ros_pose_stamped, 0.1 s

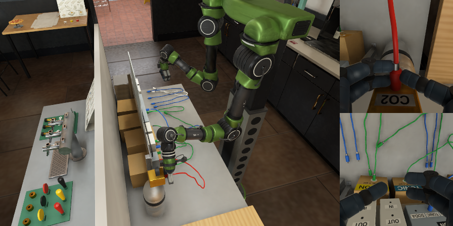R 305 -417 352, 0 18 -98, -21 96 17, 22, tips 0 -20 130, 12 19 131, -12 20 131. L 467 330 288, 4 0 -100, 7 100 0, 7, tips 0 12 126, 12 -11 130, -12 -13 130. Base. Camera 591 911 1229, -17 -73 -66, -97 25 -2
right_pose: {position: {x: 0.3049, y: -0.4168, z: 0.3521}, orientation: {x: -0.103, y: 0.991, z: 0.089, w: 0.012}}
right_gripper: {position: 0.0224}
right_thumb: {thumb_x: 0.0000, thumb_y: -0.0201, thumb_z: 0.1296}
right_index: {index_x: 0.0115, index_y: 0.0192, index_z: 0.1306}
right_middle: {middle_x: -0.0115, middle_y: 0.0197, middle_z: 0.1306}
left_pose: {position: {x: 0.4671, y: 0.3304, z: 0.2884}, orientation: {x: 0.034, y: 0.999, z: -0.002, w: 0.022}}
left_gripper: {position: 0.0074}
left_thumb: {thumb_x: 0.0000, thumb_y: 0.0122, thumb_z: 0.1264}
left_index: {index_x: 0.0115, index_y: -0.0114, index_z: 0.1295}
left_middle: {middle_x: -0.0115, middle_y: -0.0131, middle_z: 0.1305}
base: {forward: 0.0000, left: 0.0000, turn_left: 0.000}

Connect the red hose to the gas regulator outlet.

right_pose: {position: {x: 0.3066, y: -0.4168, z: 0.3515}, orientation: {x: -0.103, y: 0.991, z: 0.090, w: 0.010}}
right_thumb: {thumb_x: 0.0000, thumb_y: -0.0204, thumb_z: 0.1295}
right_index: {index_x: 0.0115, index_y: 0.0194, index_z: 0.1305}
right_middle: {middle_x: -0.0115, middle_y: 0.0204, middle_z: 0.1309}
left_pose: {position: {x: 0.4758, y: 0.3300, z: 0.2905}, orientation: {x: 0.035, y: 0.999, z: -0.001, w: 0.023}}
left_gripper: {position: 0.0000}
left_thumb: {thumb_x: 0.0000, thumb_y: -0.0037, thumb_z: 0.1151}
left_index: {index_x: 0.0115, index_y: 0.0014, index_z: 0.1220}
left_middle: {middle_x: -0.0115, middle_y: 0.0018, middle_z: 0.1215}
